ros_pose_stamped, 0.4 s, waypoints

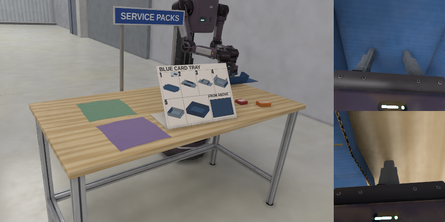R 519 -151 28, 0 0 -100, 100 -10 0, 0. L 383 93 15, 0 0 -100, -100 9 0, 60. Base. Camera 1780 -1539 533, -75 55 -37, 57 82 7
right_pose: {position: {x: 0.5194, y: -0.1508, z: 0.0279}, orientation: {x: 0.741, y: 0.671, z: 0.000, w: 0.001}}
right_gripper: {position: 0.0000}
left_pose: {position: {x: 0.3829, y: 0.0927, z: 0.0147}, orientation: {x: -0.673, y: 0.740, z: 0.001, w: 0.002}}
left_gripper: {position: 0.0599}
base: {forward: 0.0000, left: 0.0000, turn_left: 0.000}

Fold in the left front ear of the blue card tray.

right_pose: {position: {x: 0.5195, y: -0.1518, z: 0.0272}, orientation: {x: 0.741, y: 0.671, z: 0.000, w: 0.000}}
left_pose: {position: {x: 0.3824, y: 0.0929, z: 0.0024}, orientation: {x: -0.673, y: 0.739, z: 0.001, w: 0.002}}
left_gripper: {position: 0.0601}
base: {forward: 0.0002, left: 0.0000, turn_left: 0.000}
